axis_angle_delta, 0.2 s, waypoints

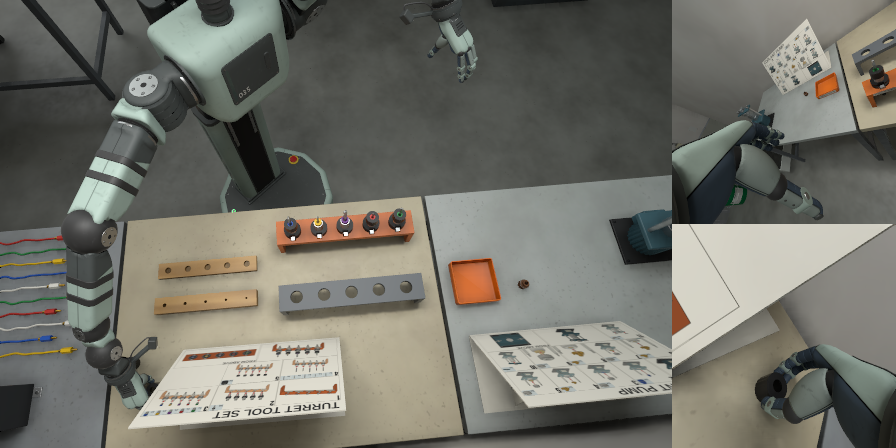R 425 -694 24, 0 0 -100, 88 -47 0, 27, tips 13 18 104, 20 58 106, 5 57 105, -9 34 51. L 429 344 355, 0 0 -100, -100 0 0, 81, tips 13 10 103, 18 -89 104, 3 -89 105, -11 -90 102. Base. Camera 711 -310 1087, -24 24 -94, 71 71 0

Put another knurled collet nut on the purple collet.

right position: 0.1 0.1 -0.1; rotation: 0.12 0.98 -0.15 0.1; gripper: 1.2; thumb: 0.2 1.5 -0.3; index: -0.1 -0.8 -0.2; middle: 0.0 -0.7 -0.2; ring: 0.0 0.0 -0.2
left position: 0.0 0.0 0.0
base: 0.0 0.0 0.0
